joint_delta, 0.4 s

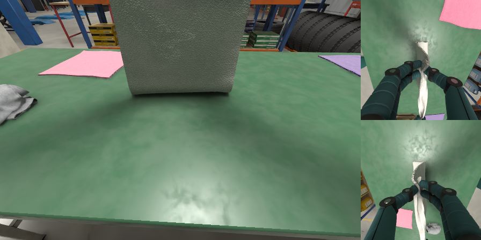R joints 126 49 -110 86 -59 68 50, 529 -110 1061, 11 5 -99, -99 -2 -11, 2, tips 0 -13 146, 12 5 147, -12 6 147. L joints 116 52 -93 88 -71 77 56, 521 110 1066, 11 -5 -99, 99 -1 11, 1, tips 0 12 145, 12 -5 147, -12 -6 146. Torso joints 480. Base. Head 0 43. Camera 191 0 1039, 73 0 -68, 0 -100 0

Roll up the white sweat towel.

R484482499461476479488498t500526486i500481490m500480489 L490485497470470477487499t500477488i500519490m500517491
